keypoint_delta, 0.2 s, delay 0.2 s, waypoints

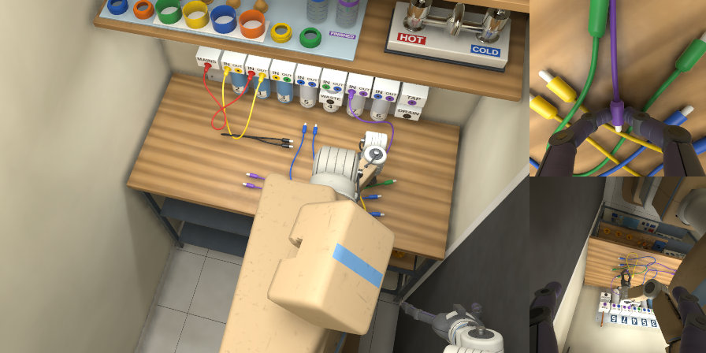R 312 1086 200, 1 87 48, -100 0 3, 126, tips 0 -74 146, 0 74 147. L 250 1602 744, -7 99 -8, 73 0 -69, 9, tips 0 13 145, 0 -13 146. Base. Camera 1622, -5 90 43, 100 6 0

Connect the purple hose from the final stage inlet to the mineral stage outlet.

R499500499501500500501500500t500500500 L500475499493499507506499494t500477488i500533480 B500500500
